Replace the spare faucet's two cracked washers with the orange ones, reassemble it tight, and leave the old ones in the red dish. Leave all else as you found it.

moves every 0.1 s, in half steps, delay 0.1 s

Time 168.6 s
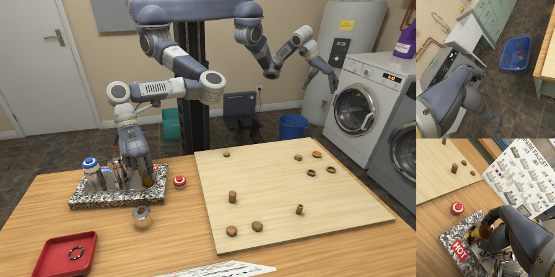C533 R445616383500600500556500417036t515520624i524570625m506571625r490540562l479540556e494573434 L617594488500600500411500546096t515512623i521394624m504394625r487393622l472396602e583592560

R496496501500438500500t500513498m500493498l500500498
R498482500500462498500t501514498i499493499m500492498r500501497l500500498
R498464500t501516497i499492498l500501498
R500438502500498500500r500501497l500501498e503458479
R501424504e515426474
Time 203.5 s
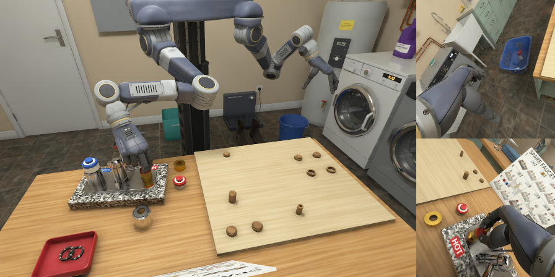C533 R444614383503600502562500422015t515530625i525560626m506562625r490543556l478542551e491573430 L617594487500600500411500546096t515512623i521394624m504394625r487393622l472396602e583592560

R498480500t500486499i499518499m500518499r500497503l500499503
R500460502t500482499i499519499m500521499r500498506l500499503
R506456507t500487500m500513500r500499504l501498504
R514466515m501504501l501499505
R530494532r500500502e531500530
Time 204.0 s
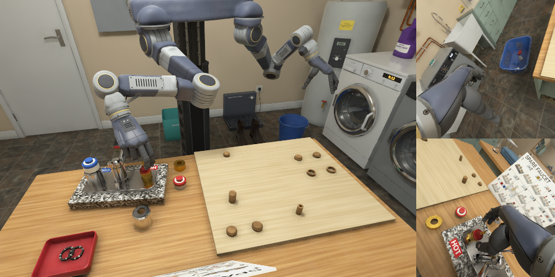C533 R446606384503600502562500422056t515511625i524582625m506583625r490540562l479539556e492571430 L617594487500600500411500546096t515512623i521394624m504394625r487393622l472396602e583592560

R545524547498500502500r500500502l500500502e546512559
R556542557r500500502l500500502e556522584
R561548560498500502500r500500502e555522598
R558550559498500502500r500500502e550516604
R553548556r500500502e543506601
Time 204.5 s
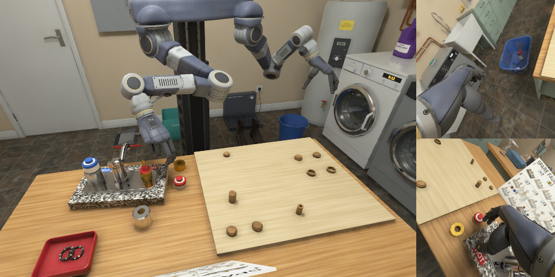C533 R461616399501600501562500422056t515511625i524582625m507582626r490540565l478539560e506575453 L617594488500600500411500546096t515512623i521394624m504394625r487393622l472396602e583592560

R541538544
R527526529500500500500
R511514514
hold
R498500502500500500500
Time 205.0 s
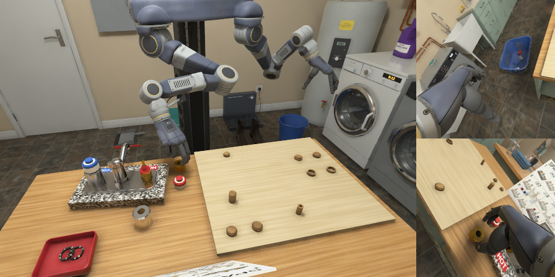C533 R468622406500600500562500422056t515511625i524582625m507582626r490540566l478539560e510575466 L617594487500600500411500546096t515512623i521394624m504394625r487393622l472396602e583592560

hold
hold
R496520501t500504500i500496500m500495500
R496540501i500495500
R496542501t500504500i500495500m500494500
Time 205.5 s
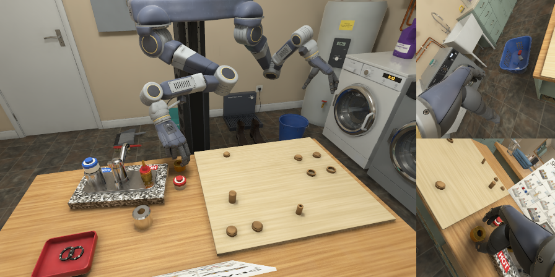C533 R468627406500600500562500422050t515514625i524579625m507579626r490540566l478539560e510576467 L617594487500600500411500546096t515512623i521394624m504394625r487393622l472396602e583592560

R498532500t500504500i500495500m500494500
R498518500t500504500i500495500m500494500
Rt500504500i500495500m500494500
Rt500505500i500495500m500494500
Rt500501499i500495500m500500499
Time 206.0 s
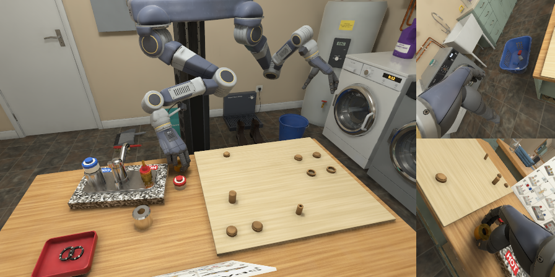C533 R468631406500600500562500422038t515518625i524571625m507571626r490540566l478539560e509578468 L617594487500600500411500546096t515512623i521394624m504394625r487393622l472396602e583592560

Ri499500500m500498499
R496496501t500508499i499498500m500495499r500500499l500500499
R496478501500498500500t501514498i499496499m499493498r500500497l501500497e504492491
R495456497500494500500i500495499e502490481
R487434487500488500500t501513498i500494499m500492498r500500497l501501497e490496457
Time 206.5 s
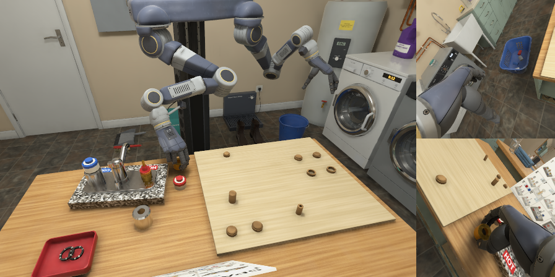C533 R468626405500600500564500423036t515519624i524570625m506570625r490540564l479539557e509577466 L617594487500600500411500546096t515512623i521394624m504394625r487393622l472396602e583592560

R474420477500482500500t500514498i500494499r500500497e478500427
R459420464500478498500t500515497i499493498r500500497l500500498e461500398
R451428454500474498500t500517497i499492498m500491497r500500497l500500498e453480379
R443436447500472500500r500500497l500500498e453442373
R438442444500472500500l500501498e454404377
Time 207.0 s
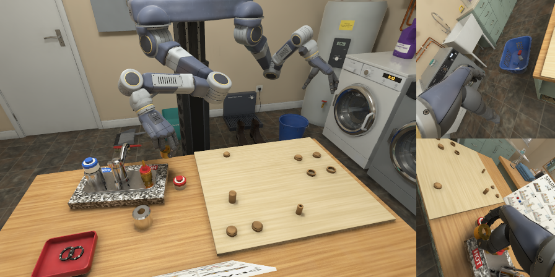C533 R457606395500600500579500439035t515520624i524570625m507570626r490540559l479540554e499571439 L617594487500600500411500547096t515512623i521394624m504394625r487393622l472396602e583592560

R436452444500476500500r500501498l500501498e448400397
R441468448500482500500e444424422
R459494462500488500500e461450453
R477514480500492500500r499501499l500501499e478470476
R490512494e492486492
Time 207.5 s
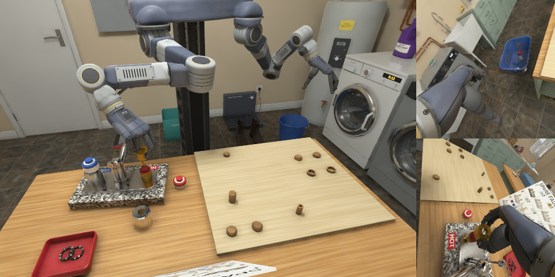C533 R444601383500600501588500452035t515520625i524570625m507570626r490541557l478541552e488553420 L617594487500600500411500546096t515512623i521394624m504394625r487393622l472396602e583592560

hold
Rt501517497r500501499
hold
R500502500
R500512500498500498500e502492500
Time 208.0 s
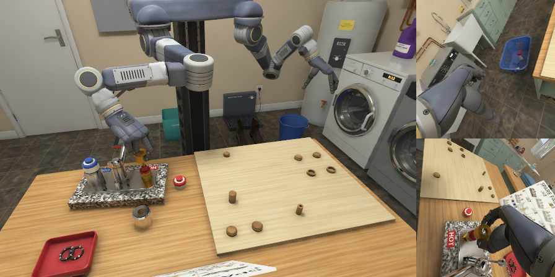C533 R444602383500600500588500452035t515520625i524570625m507570626r490542556l478542551e488552420 L617594487500600500411500546096t515512623i521394624m504394625r487393622l472396602e583592560

R500522500496500499500e504484499
R500532502e502480498
R500538502e497486497
R498534500e495498497
R498524500e496506499
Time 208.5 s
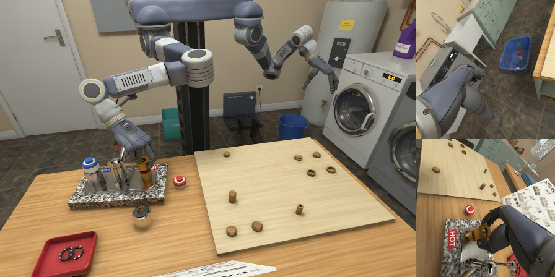C533 R445611383500600499588499452035t515520625i524570625m507570626r490542556l478542551e487549419 L617594487500600500411500547096t515512623i521394624m504394625r487393622l472396602e583592560

R498518502e496506499
R498516502
R498514502
R498512500
R498512500
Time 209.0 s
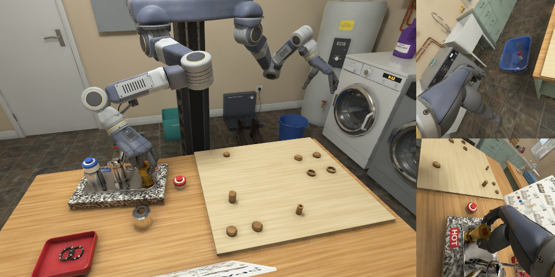C533 R445615383500600499588499452035t515520625i524570625m507570626r490542556l478542551e487551419 L617594487500600500411500546096t515512623i521394624m504394625r487393622l472396602e583592560

R498508502500502500500
R498504500500512500500
R498502500500522500500
R498502500500526500500
R498502500500526500500
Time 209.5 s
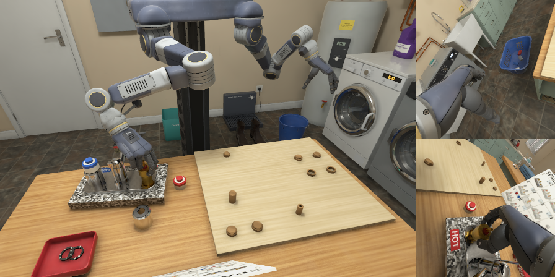C533 R445616383500600499581499441035t515520625i524570625m507570626r490542556l478542551e489551421 L617594488500600500411500546096t515512623i521394624m504394625r487393622l472396602e583592560

R498502500500526500500e514486509
R498502500500528500500
R498502500500528500500
R498502500500526500500e518504516
R498502500500526500500t502517496m499491497r500501500
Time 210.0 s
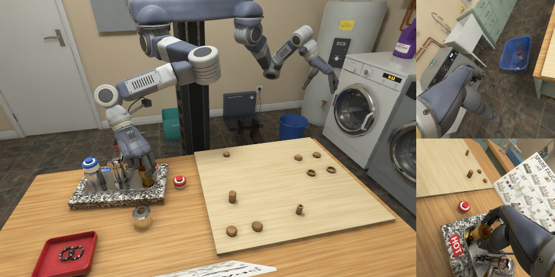C533 R445616383499600499564499423035t515520625i524570625m507570626r490542556l478542551e494549424 L617594487500600500411500546096t515512623i521394624m504394625r487393622l472396602e583592560

R498502500500528500500
R498502502500528500500
R498502502500526500500
R498502502500516498500
hold
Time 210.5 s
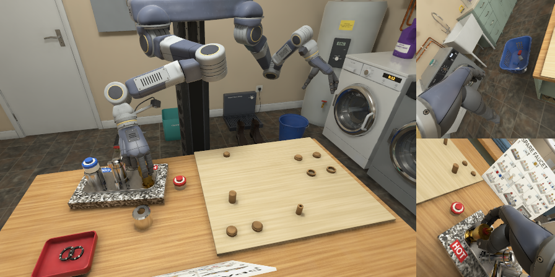C533 R445616383500600499546499411035t515520624i524570625m506570626r490543556l478542551e498547428 L617594487500600500411500546096t515512623i521394624m504394625r487393622l472396602e583592560

hold
R498500500
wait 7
Rt501512498i499495499m500494498
R498502502t500503500i500498500m500498500
Rt500499500i500501500m500501500
R498502500t500498500i500502500m500502500
R500502498502492500500t500497500i500504500m500503500
R501500496502484500500t500496500i500505500m500505500
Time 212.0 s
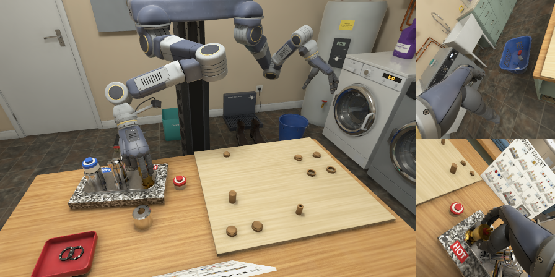C533 R445616382500600499548499412041t515516624i524572625m506572626r490543556l478542551e498548428 L617594487500600500411500546096t515512623i521394624m504394625r487393622l472396602e583592560

R508498488502476500500t500492500i500509500m500510500r500500503l500499501
R515500482500472500500r500498506l501497504
R522500489500480500500t500496500r500499503l501498506
R530500497r500498505e515492513
R533498493t500506500r500499504l500500504
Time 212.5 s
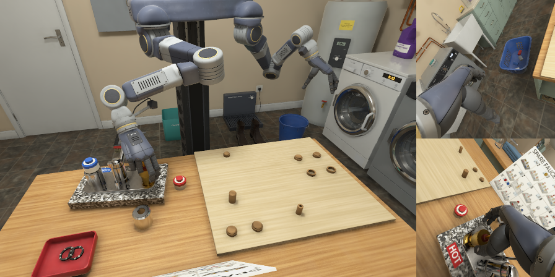C533 R449617380499600500562501422065t514501624i524581625m506582626r490541561l479540557e497549427 L617594487500600500411500547096t515512623i521394624m504394625r487393622l472396602e583592560

R531498485t501510500i499500500m500499499r500498503l500500502
R521498473t500513500r500500502
R506498462t496515500r500500502l500500501
R485498460t492515500
R467500471t490511499
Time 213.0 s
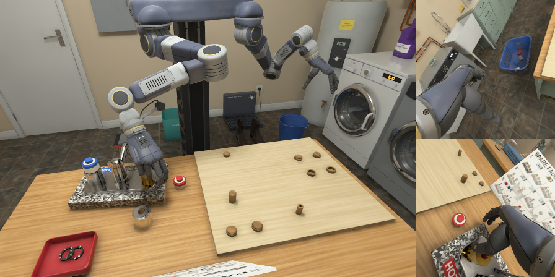C533 R455616374500600501562500422052t526514624i523581625m506581625r490540566l478539559e498549428 L618594488500600500411500546096t515512623i521394624m504394625r487393622l472396602e583592560

R456500487t485504499e472500474
R454502506t487496500e474498477
R464502524t491490501
R481502535t496486502
R498502537t501485501
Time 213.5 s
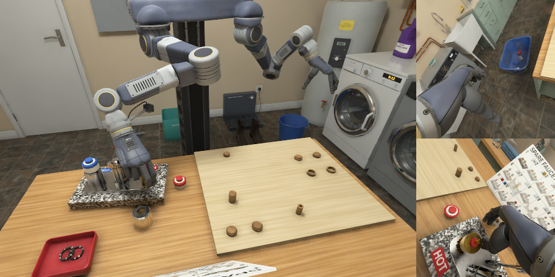C533 R446616375500600500562500422046t505520623i523581625m506581625r490540566l478539560e493549424 L617594487500600500411500546096t515512623i521394624m504394625r487393622l472396602e583592560

R511502532t504487501
R524502525t508491501
R530500516t511497502
R533500503t514503502
R534500488t515508501e516490515
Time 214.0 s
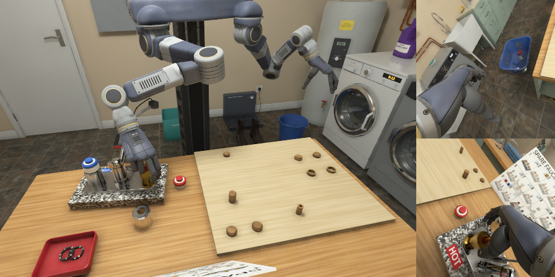C533 R450616380499600500562501422068t511498624i523581625m506581625r490540566l478539560e498549428 L617594488500600500411500547096t515512623i521394624m504394625r487393622l472396602e583592560

R524498472t511513501e507486505
R508498461t503515500
R486500464t498514500
R470500474t495510500
R459500489t490505501
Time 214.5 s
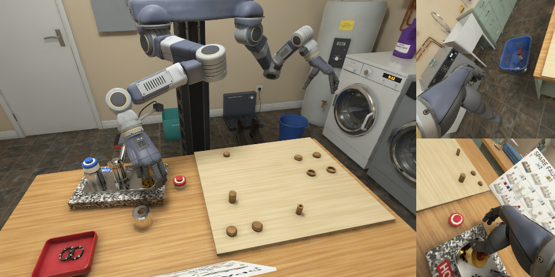C533 R453616372500600500562500422048t530518623i523581625m506581625r490540566l478539560e496548426 L617594488500600500411500546096t515512623i521394624m504394625r487393622l472396602e583592560

R456500504t488498501
R462502523t488490501
R473504537t486483501e495504497
R489506541t490476502e505500505
R505504540t497471502e515500513
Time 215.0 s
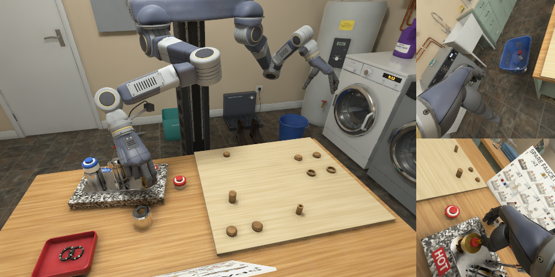C533 R446616375500600500562500422043t505523622i523581625m506581625r490540566l478539560e494549424 L617594487500600500411500546096t515512623i521394624m504394625r487393622l472396602e582592560

R521504530t503477501e520498518
R531502518t508487500
R536500504t511496501
R537500490t512502501
R528498471t509508501
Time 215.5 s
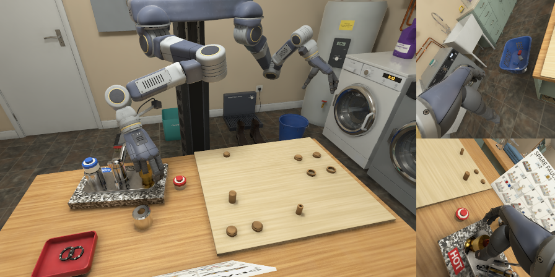C533 R453616379499600500562501422071t515495623i523581625m506581625r490540566l478539560e499548429 L617594488500600500412500547096t515512623i521394624m504394625r487393622l472396602e583592560

R511498459t503512501
R486500456t497513501e479498478
R464500465t495511500e466498467
R447502481t487509500
R442502505t486500500
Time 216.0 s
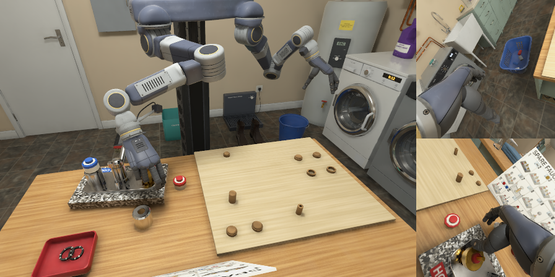C533 R451616370500600500562500422046t525520623i523581625m506581625r490540566l478539560e495548424 L617594487500600500411500546096t515512623i521394624m504394625r487393622l472396602e583592560

R451502529t487492501
R469502546t492488501
R496502548t497487501
R518502543t501489500e523496520
R531500530t503494500e528490524
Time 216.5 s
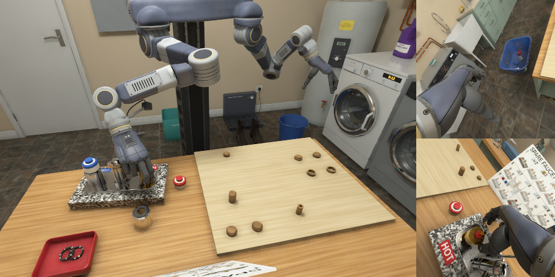C533 R446616379500600500562500422058t508508624i523581625m506581625r490540566l478539560e494549425 L617594487500600500411500547096t515512623i521394624m504394625r487393622l472396602e583592560

R536498515t505498500e528492526
R538500496t506502501e524494523
R536500480t506506501e516494517
R525498464t504509501e505496505
R508498453t500512500e492494490
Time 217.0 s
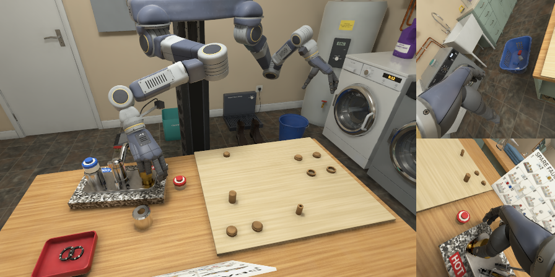C533 R455617378500600501562501422065t520501624i523581625m506581625r490540566l478539560e500548430 L617594488500600500411500546096t515512623i521394624m504394625r487393622l472396602e583592560

R484498454t496513500
R463496461498498500500t492513500
R451498480498486500500t490508500
R452502505498472500500t488500500
R461502529498466500500t490494500
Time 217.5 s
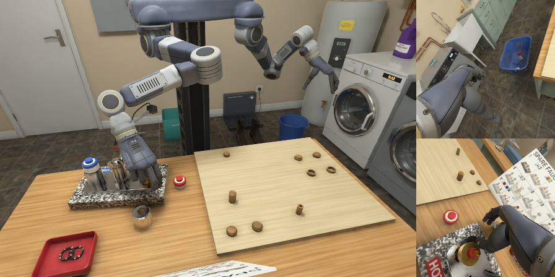C533 R449616371500600500570500428044t516522624i523581625m506581625r490540566l478539560e492549422 L617594487500600500411500546096t515512623i521394624m504394625r487393622l472396602e583592560

R477500544500466500500t493491500e476514485
R496498546500468500500t498490500e488510494
R506500544500468500500t502492500e498510500
R498502535502466500500t505495501e488514494
R482500522502470500500t507498501e476502483
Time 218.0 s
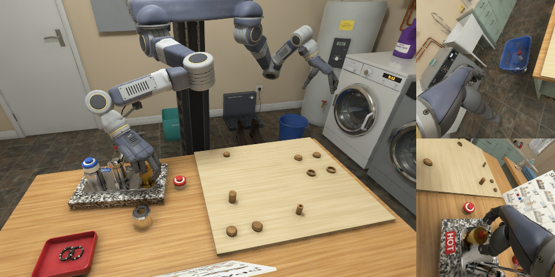C533 R446616382500600500589500454057t510509624i523581625m506581625r490540566l478539560e488553420 L617594487500600500411500546096t515512623i521394624m504394625r487393622l472396602e583592560

R482498510500482498500t505501501e478496484
Rt503504500e492494493
hold
hold
R498506500500502502500t500504500i500496500m500496500
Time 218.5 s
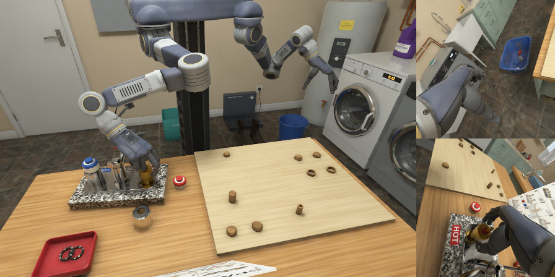C533 R444616383500600500592500461054t515512624i523581625m506581625r490540566l478539560e485552418 L617594487500600500411500546096t515512623i521394624m504394625r487393622l472396602e583592560

R498512500500504502500t500512500i500488500m500489500
R498510502500504500500t500512500i500488500m500489500
R498502502t500511500i500488500m500489500
Rt501504499i500498499m500499499
Rt502519495i499491497m500493497r500500497l501500498
R498500502500506500500t504532489i498485495m500487494
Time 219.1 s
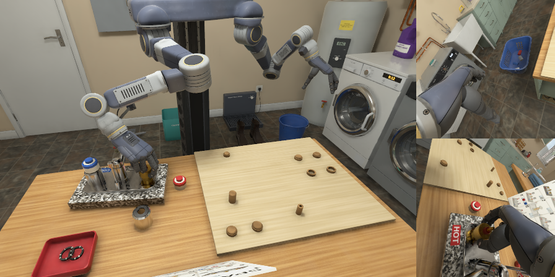C533 R444618383500600500591500459037t514520625i524571626m506572625r490540566l478539560e486553419 L617594487500600500411500546096t515512623i521394624m504394625r487393622l472396602e583592560

R498500502500512500500t504535488i498483495m500485494r500500497l501500497
R498498500500516500500t505532489i498482495m499484494r500500497
R500498500500518500500t506533489i498481495m499483494r500500497l500500498
R500498500500520500500t507535488i497480495m499482494r500500497l500500498
R498498500500522500500r500500497l500500498
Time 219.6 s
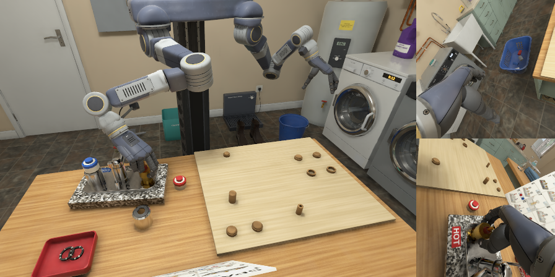C533 R444618383500600500585501448033t512522624i525570625m506571625r490540561l479540556e488552420 L617594487500600500411500546096t515512623i521394624m504394625r487393622l472396602e583592560

R498500500500522500500t509536487l500501498
R498500500498524500500i497481494r500501497l500501498e510486506
R498500500498524500500
R498500498500524500500t510536487l500501498
R496500499500522500500r499501499
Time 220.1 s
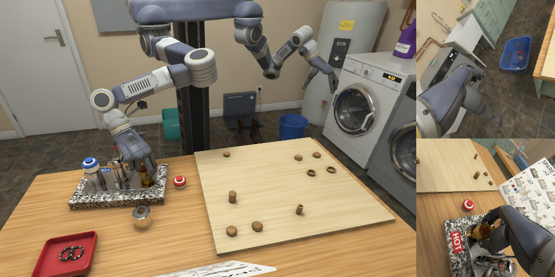C533 R444618383500600500572500431033t512522624i525570625m506571625r490541557l478541553e491549422 L617594488500600500411500546096t515512623i521394624m504394625r487393622l472396602e583592560

R496500499500520500500
R496500499500518500500
R496500501500518500500t511536486r500502499
R496500501500518500500
R496500501500518500500
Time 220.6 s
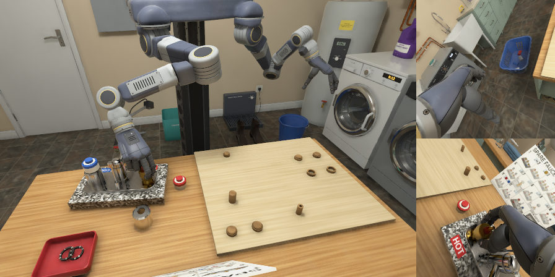C533 R444618383500600500560500420033t511522624i525570625m506571625r490543556l478541551e494548424 L617594487500600500411500546096t515512623i521394624m504394625r487393622l472396602e583592560

R496500501500516500500e512486508
R496500501500514500500t513536487i495481494
R496500501500510500500
hold
hold
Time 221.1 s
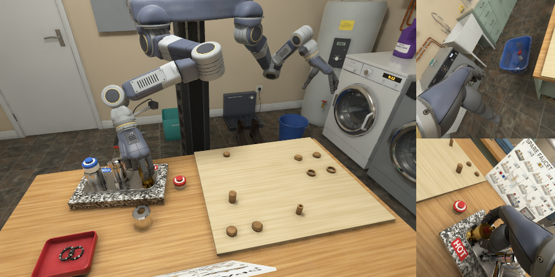C533 R444618383500600500552500414033t511522624i524570625m506571625r490543556l478541551e496546425 L617594488500600500411500546096t515512623i521394624m504394625r487393622l472396602e583592560

R496500499500506500500
R496500499500510500500t514536486
R496500499500514500500
R496500501500514500500
R496500501500512500500
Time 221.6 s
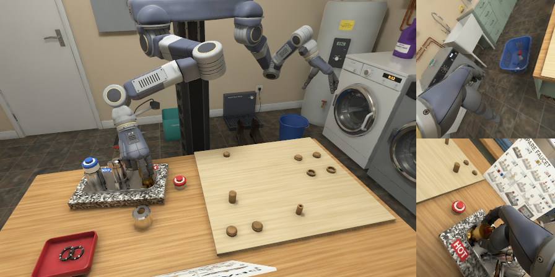C533 R445618383500600500546500411033t513522624i524570625m506571625r490543556l478541551e497545427 L617594488500600500411500546096t515512623i521394624m504394625r487393622l472396602e583592560

R494500499500512500500
R494500501500514500500
R494500501500514502500
hold
hold
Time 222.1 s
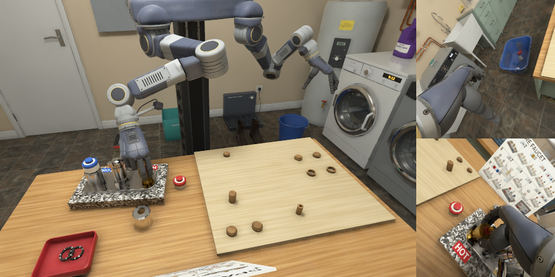C533 R445618383500600500539500408033t513522624i524570625m506571625r490543556l478541551e499545428 L617594487500600500411500546096t515512623i521394624m504394625r487393622l472396602e583592560

R494500499500508500500
R494500501500512500500
R494500501500512500500t514536486
R494500501500512500500
R494500501500512500500
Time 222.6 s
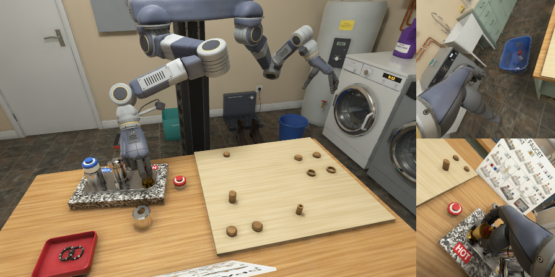C533 R445618383500600500534500406033t513522624i524570625m506571625r490543556l478541551e500544429 L617594487500600500411500546096t515512623i521394624m504394625r487393622l472396602e583592560

R494500501500514500500
R494500501500514500500e508486507
R494500501500512502500
R494500501500510502500
hold
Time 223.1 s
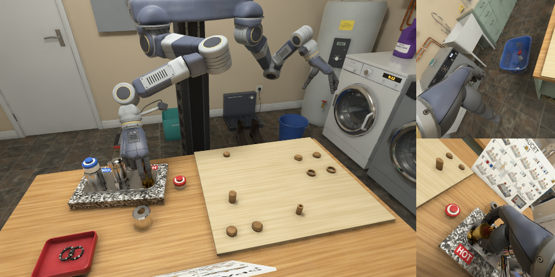C533 R445618383500600500527500404033t513522624i524570625m506571625r490543556l478541551e501542431 L617594487500600500411500546096t515512623i521394624m504394625r487393622l472396602e583592560

hold
R492500500500508500500
R492500502500512500500
R492500502500514500500
R492500502500512500500
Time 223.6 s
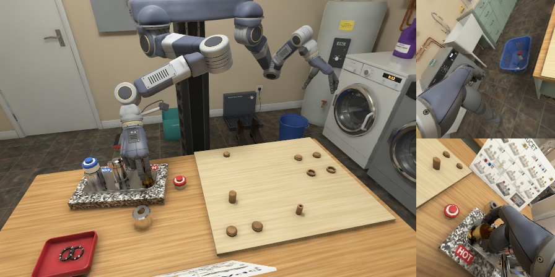C533 R445618383500600500523500403033t513522624i524570625m506571625r490543556l478541551e502542432 L617594488500600500411500546096t515512623i521394624m504394625r487393622l472396602e583592560

R492500502500510500500t515536486m499482493
hold
hold
R496500501500500500500
hold
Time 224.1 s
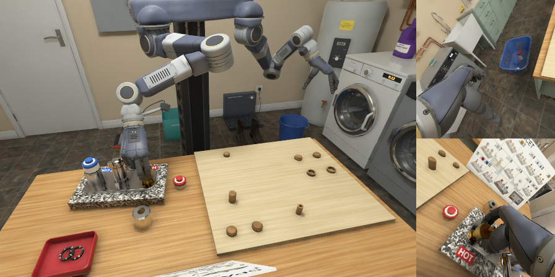C533 R445618383500600500520500402033t513522624i524570625m506571625r490543556l478541551e502542432 L617594487500600500411500546096t515512623i521394624m504394625r487393622l472396602e583592560

R496500501
hold
R498500500500500500500
hold
hold
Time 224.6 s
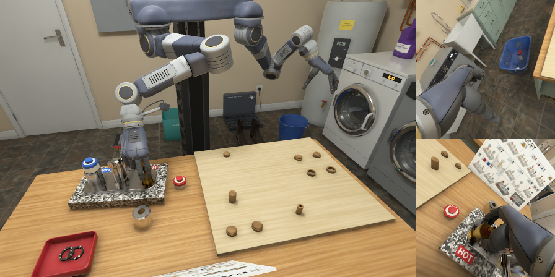C533 R445618383500600500523500403033t514522624i524570625m506571625r490543556l478541551e502542432 L617594487500600500411500547096t515512623i521394624m504394625r487393622l472396602e583592560

hold
R494500501500508500500t511526492i497486496m500487495
R492500502500512500500t504508499i499496499m500496499
Rt500499500i500501500m500501500
Rt501498500i500502500m500502500
R494500501t501497500i500503500m500503500
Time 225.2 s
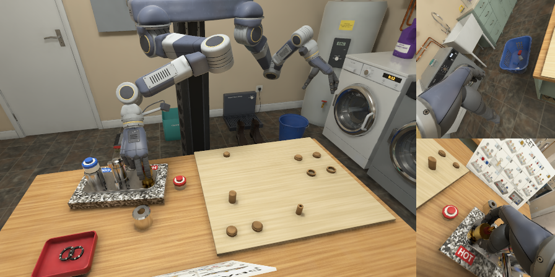C533 R444618383500600500519500402037t513520624i524572625m506573625r490543556l478541551e502542432 L617594487500600500411500546096t515512623i521394624m504394625r487393622l472396602e583592560

R496496501t501496500i499503500m500504500
R498478502t501489500i499512500m500512500r500499502l500499504
R500456498500498500500t501489500i499514500r500498506l500499503
R503438485500488500500i500509500r500499504l501498506e497458497
R505432468500480500500t500497500i500502500r500499506l501499504
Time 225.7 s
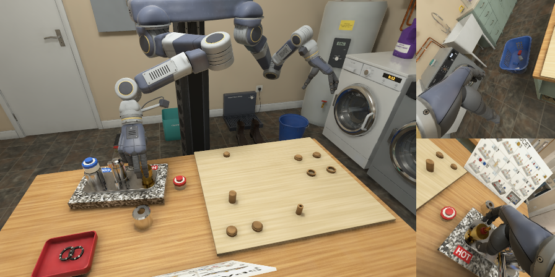C533 R444612382500600500520500402061t515509624i523586626m506585625r490541560l478540554e502537432 L617594487500600500411500547096t515512623i521394624m504394625r487393622l472396602e583592560

R505456441500474500500r500499505l500500503
R507488421502470500500r500498503l500500502e463504461
R509516412502466500500r500500502e453514453
R511530413500466498500t500501500r500500501
R510542418498468498500
